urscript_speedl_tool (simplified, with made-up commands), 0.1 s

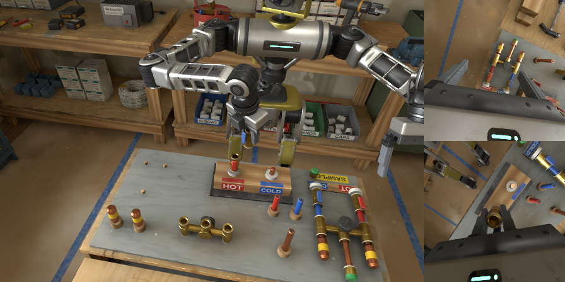R 114 532 602, 20 97 17, 64 0 -77, 27. L 449 474 420, 0 93 -36, -100 0 2, 110. Base. Camera 739, 0 67 74, 100 0 0

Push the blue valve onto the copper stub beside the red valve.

right: speedl(in_tool([0.071, 0.128, 0.019, 0.36, 0.00, -1.30]), a=5)
right: rq_move(255)
left: speedl(in_tool([0.000, 0.000, 0.000, 0.00, 0.00, 0.00]), a=5)
left: rq_move(0)
set_base([0.000, 0.000, 0.00])
